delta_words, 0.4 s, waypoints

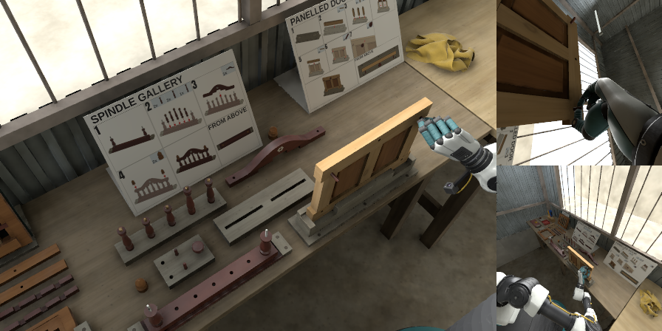R 411 794 700, -47 -22 85, -70 -50 -51, 0, tips 18 35 106, 19 54 108, 6 44 67, -10 42 58, -22 40 53. Base. Camera 1051, 0 82 58, 100 0 0

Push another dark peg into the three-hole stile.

R right 0 tipaway 0 open 16t499489500i498514499m500500502r500500503l500500502 B500500500
